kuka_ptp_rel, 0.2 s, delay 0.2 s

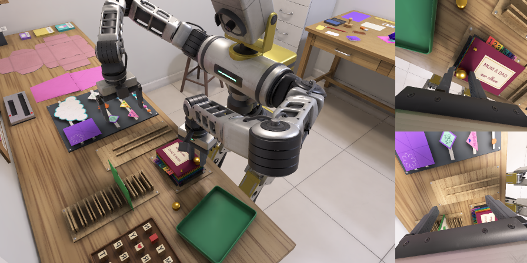R joints 133 48 -125 117 -65 78 -28, 377 -203 160, 0 0 -100, -100 7 0, 110. L joints 108 22 -108 131 -85 71 -63, 272 48 64, 0 0 -100, 21 -98 0, 35. Torso joints 357. Base. Camera 625 476 697, -47 -56 -68, -77 64 0

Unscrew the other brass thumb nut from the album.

R: PTP_REL {A1 0.08, A2 0.02, A3 0.05, A4 -0.05, A5 0.10, A6 0.11, A7 -0.05}
L: PTP_REL {A1 0.00, A2 0.07, A3 0.15, A4 -0.12, A5 0.30, A6 0.10, A7 -25.81}
SET_torso({t1 -0.8})
